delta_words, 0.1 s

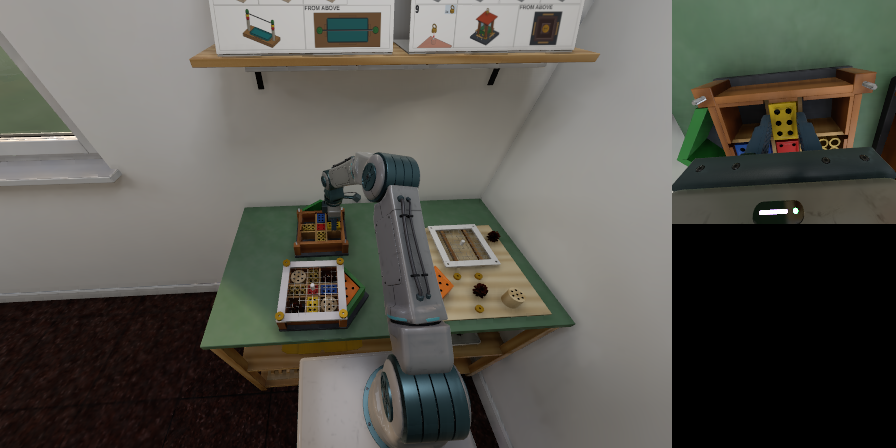R -9 694 673, -1 100 0, 5 0 -100, 32. Base. Camera 772, 0 72 70, 100 0 0

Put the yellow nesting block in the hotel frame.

R right 1 down 3 tipaway 0 close 10 B500500500
